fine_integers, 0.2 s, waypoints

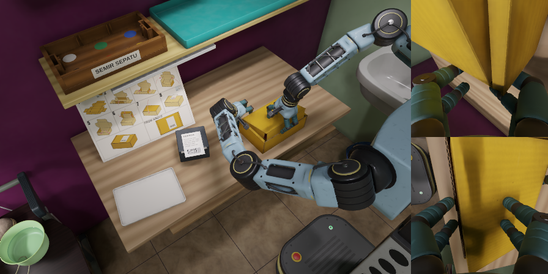R 472 21 864, 21 -1 -98, 98 -2 21, 64, tips 19 -41 131, 19 39 131, -19 40 131, -19 -41 131. L 622 75 817, 20 -68 -71, 15 74 -66, 30, tips 19 23 131, 19 -23 131, -19 -23 131, -19 23 131. Base. Camera -45 689 1786, 53 -33 -78, -58 -81 -5
47224,2114,86376,21298,20896,2132,6428,1894,-4127,13138,1857,3922,13075,-1857,3955,13085,-1857,-4110,13132,62185,7533,81710,933,26936,-10574,3032,1855,2329,13090,1857,-2323,13092,-1857,-2280,13081,-1857,2292,13092,0,0,0

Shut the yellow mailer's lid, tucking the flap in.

47151,2148,86242,21383,20998,1982,6565,1929,-4055,13143,1857,4122,13175,-1857,4043,13185,-1857,-4077,13131,62154,7486,81717,923,26925,-10582,3081,1855,2332,13087,1857,-2371,13092,-1857,-2290,13076,-1857,2299,13086,4,9,-3
